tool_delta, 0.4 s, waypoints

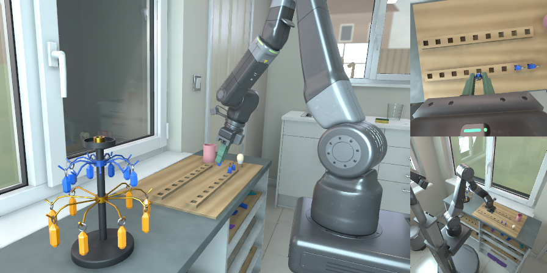R 62 268 963, -30 94 15, 43 0 90, 17. Base. Camera 381, 1 19 98, 100 -3 0

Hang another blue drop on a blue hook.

R502359461499501502484 B500500500
